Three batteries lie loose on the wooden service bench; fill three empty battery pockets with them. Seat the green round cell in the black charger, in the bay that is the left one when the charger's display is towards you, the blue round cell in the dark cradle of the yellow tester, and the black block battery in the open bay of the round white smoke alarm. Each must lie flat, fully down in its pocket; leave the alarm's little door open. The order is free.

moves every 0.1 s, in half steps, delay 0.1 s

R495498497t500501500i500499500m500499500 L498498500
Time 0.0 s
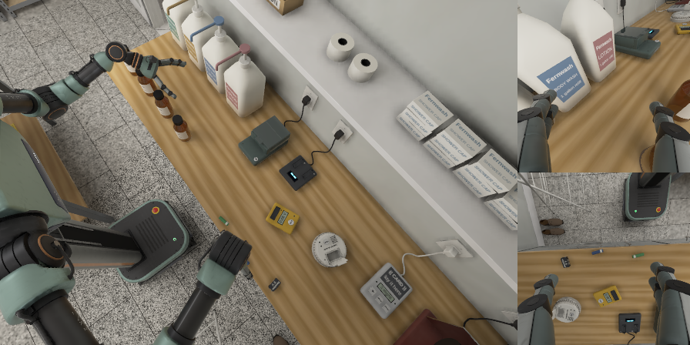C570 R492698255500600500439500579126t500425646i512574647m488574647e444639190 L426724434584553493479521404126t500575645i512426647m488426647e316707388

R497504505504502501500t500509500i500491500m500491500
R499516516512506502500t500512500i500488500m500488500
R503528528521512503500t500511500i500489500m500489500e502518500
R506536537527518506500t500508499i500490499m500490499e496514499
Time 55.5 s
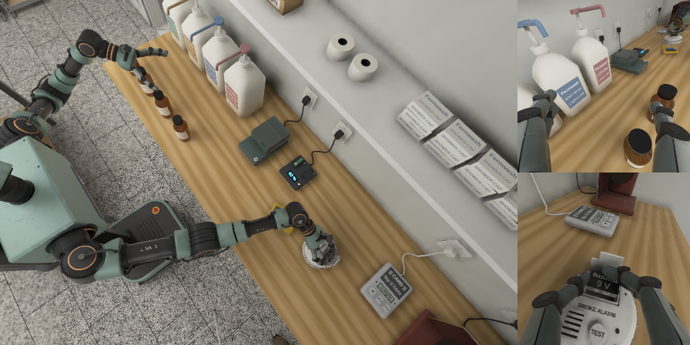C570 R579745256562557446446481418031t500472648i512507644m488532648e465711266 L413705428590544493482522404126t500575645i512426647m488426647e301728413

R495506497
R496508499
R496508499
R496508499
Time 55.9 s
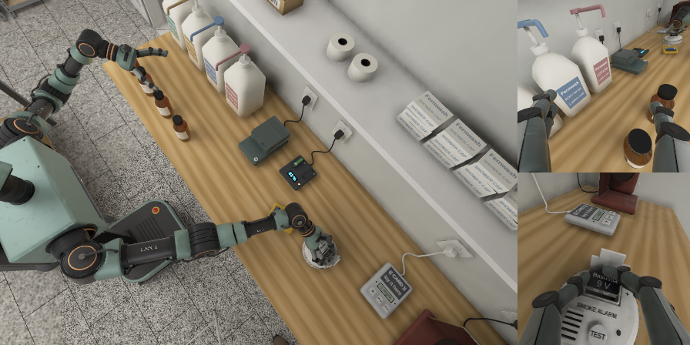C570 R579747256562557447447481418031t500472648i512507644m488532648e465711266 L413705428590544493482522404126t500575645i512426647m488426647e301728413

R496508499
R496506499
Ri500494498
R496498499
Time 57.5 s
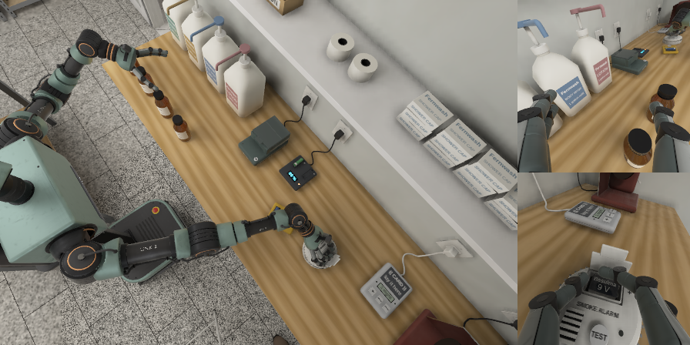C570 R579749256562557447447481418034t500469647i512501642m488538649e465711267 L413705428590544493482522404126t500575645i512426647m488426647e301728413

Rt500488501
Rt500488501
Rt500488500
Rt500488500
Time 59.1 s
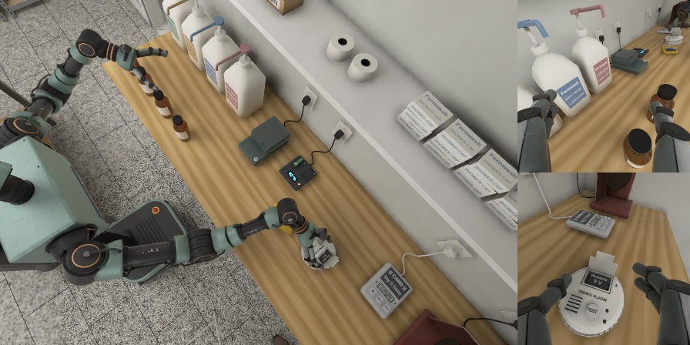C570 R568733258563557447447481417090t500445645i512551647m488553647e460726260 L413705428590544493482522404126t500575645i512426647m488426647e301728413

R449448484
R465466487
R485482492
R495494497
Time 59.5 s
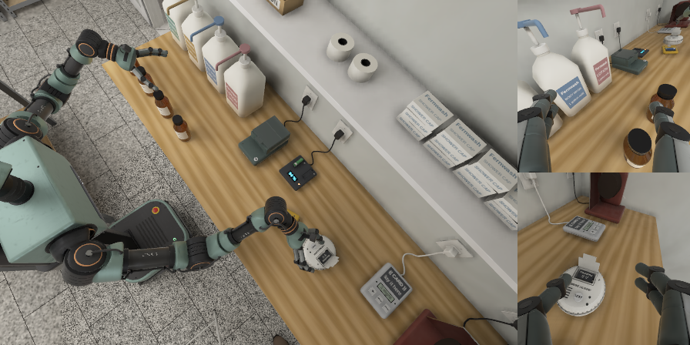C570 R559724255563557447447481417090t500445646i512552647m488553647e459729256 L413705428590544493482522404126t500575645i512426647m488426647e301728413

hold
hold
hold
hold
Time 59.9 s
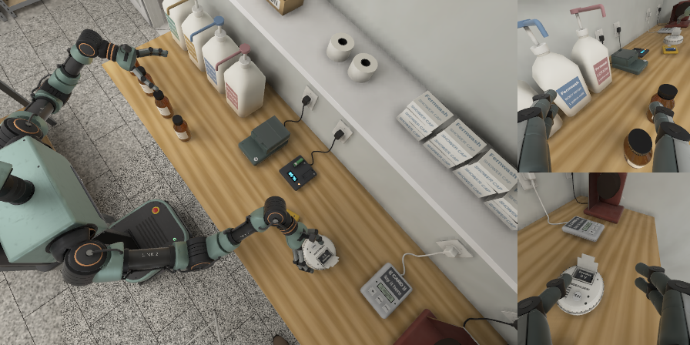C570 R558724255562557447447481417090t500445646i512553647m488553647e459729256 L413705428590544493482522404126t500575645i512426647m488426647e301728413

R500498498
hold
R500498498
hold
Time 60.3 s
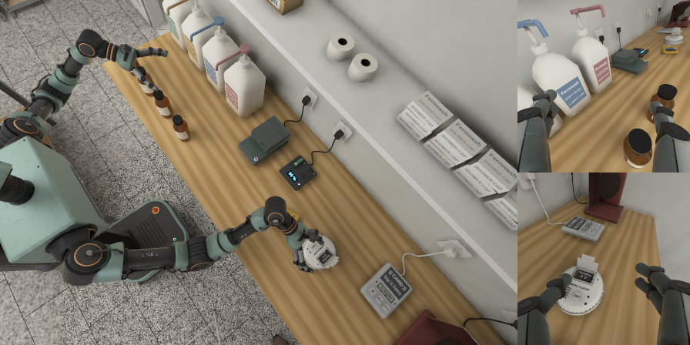C570 R559724255562557447447481418090t500445646i512553647m488553647e460729256 L413705428590544493482522404126t500575645i512426647m488426647e301728413

hold
hold
hold
hold
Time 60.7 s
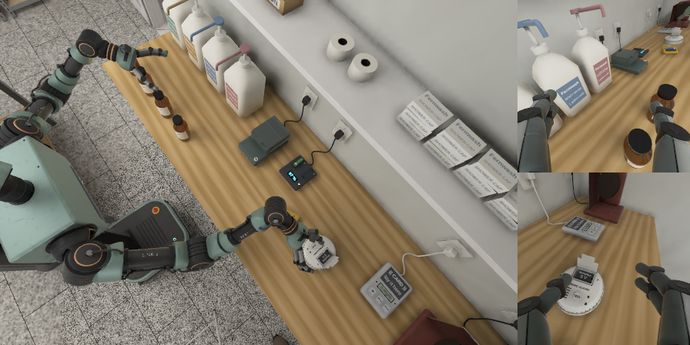C570 R559724255562557447447481418090t500445646i512553647m488553647e460729256 L413705428590544493482522404126t500575645i512426647m488426647e301728413

hold
hold
hold
hold
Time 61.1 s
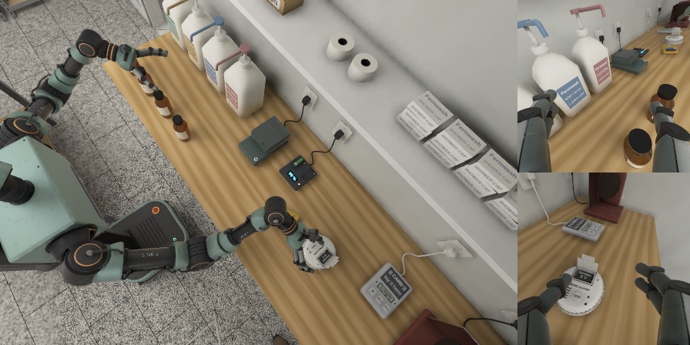C570 R559724255562557447447481418090t500445646i512553647m488553647e460729256 L413705428590544493482522404126t500575645i512426647m488426647e301728413

hold
hold
hold
hold
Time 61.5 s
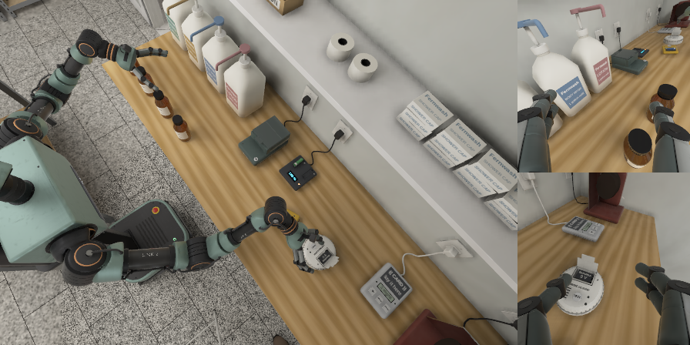C570 R559724255562557447447481418090t500445646i512553647m488553647e460729256 L413705428590544493482522404126t500575645i512426647m488426647e301728413

hold
hold
hold
hold
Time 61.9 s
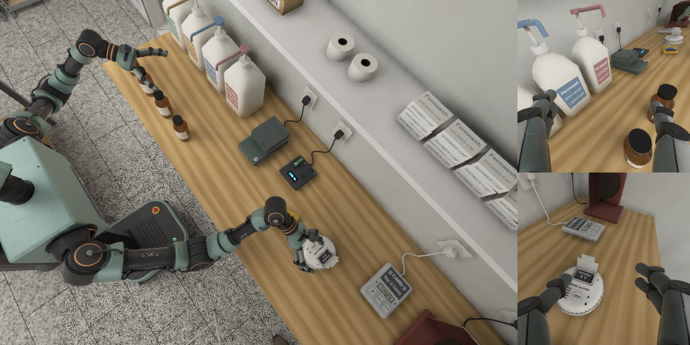C570 R559724255562557447447481418090t500445646i512553647m488553647e460729256 L413705428590544493482522404126t500575645i512426647m488426647e301728413

done
